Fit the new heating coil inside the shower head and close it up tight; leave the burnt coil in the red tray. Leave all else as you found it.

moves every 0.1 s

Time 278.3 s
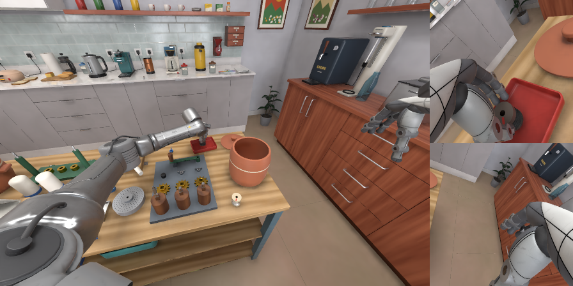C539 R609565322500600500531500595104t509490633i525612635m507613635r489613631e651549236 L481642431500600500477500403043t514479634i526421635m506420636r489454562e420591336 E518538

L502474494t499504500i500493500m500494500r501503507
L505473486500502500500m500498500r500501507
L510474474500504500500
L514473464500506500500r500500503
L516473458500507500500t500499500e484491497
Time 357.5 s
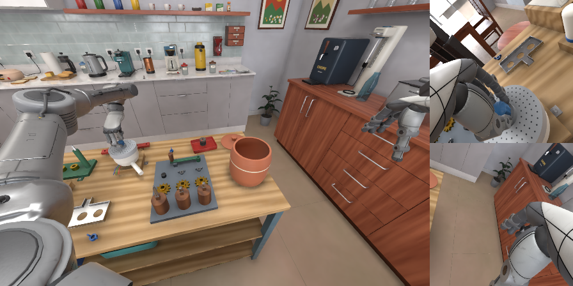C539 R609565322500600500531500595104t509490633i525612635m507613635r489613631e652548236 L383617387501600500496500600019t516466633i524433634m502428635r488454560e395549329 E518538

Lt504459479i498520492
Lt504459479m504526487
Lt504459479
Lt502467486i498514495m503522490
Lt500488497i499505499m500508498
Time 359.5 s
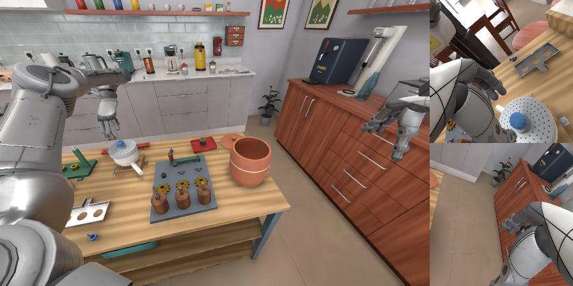C539 R609565323500600500531500595104t509490633i525612635m507613635r489613631e652548236 L383601387500600500475500597060t512487634i526412635m506411636r489457571e401535331 E518538

L501485498500483500500e526499513
L501485499501485501500e518499509
L501489497501489501500e511499506
L500495495500492500500e510503505
L501497496e508504506
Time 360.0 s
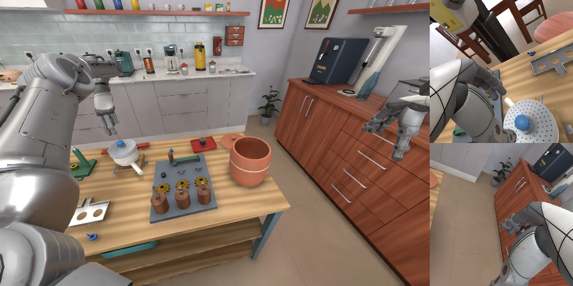C539 R609565323500600500531500595104t509490633i525612635m507613635r489613631e652548236 L383595387499600501452499587059t512487634i525412635m506411636r489457571e409532334 E518538

hold
hold
hold
hold
hold
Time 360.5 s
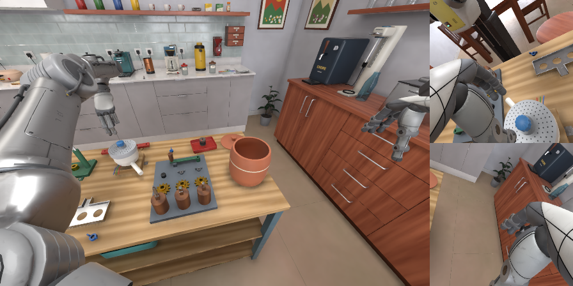C539 R609565323500600500531500595104t509490633i525612635m507613635r489613631e652548236 L384596387500600500451499587059t512487634i525412635m506411636r489457571e409532334 E518538

hold
hold
hold
hold
hold
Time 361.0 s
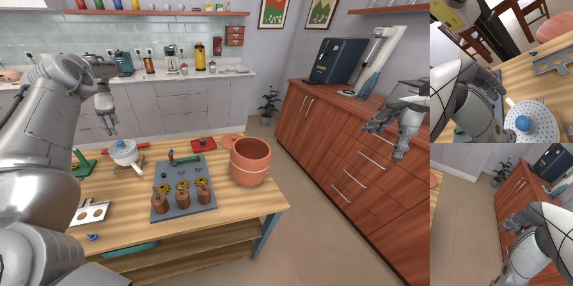C539 R609565323500600500531500595104t509490633i525612635m507613635r489613631e652548236 L384596387500600500451500587059t512487634i525412635m506411636r489457571e409532334 E518538

done
